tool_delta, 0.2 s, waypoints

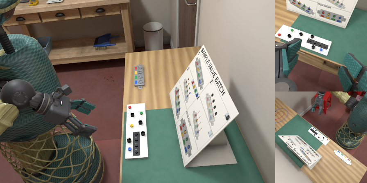R -218 543 528, 66 72 20, 16 13 -98, 85. Base. Camera 766, -6 64 77, 99 10 0

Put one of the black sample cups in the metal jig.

R495461532488498512500 B500500500
